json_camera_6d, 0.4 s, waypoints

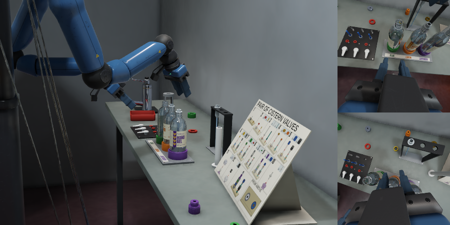R 60 -81 1770, 36 78 52, 66 18 -73, 32. L -155 -33 1837, 68 67 29, 19 22 -96, 32. Base. Camera 1383, 2 -97 -23
{"right": {"position": [0.060, -0.081, 1.770], "rotation": [0.659, -0.603, 0.450, 0.662, 0.181, -0.727], "gripper": 0.032}, "left": {"position": [-0.155, -0.033, 1.837], "rotation": [0.705, -0.709, -0.021, 0.194, 0.220, -0.956], "gripper": 0.032}, "base": [0.000, 0.000, 0.000]}

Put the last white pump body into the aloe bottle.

{"right": {"position": [0.202, -0.070, 1.793], "rotation": [0.758, -0.572, 0.313, 0.501, 0.204, -0.841], "gripper": 0.036}, "left": {"position": [-0.172, -0.019, 1.837], "rotation": [0.705, -0.708, -0.020, 0.193, 0.220, -0.956], "gripper": 0.032}, "base": [0.000, 0.000, 0.000]}
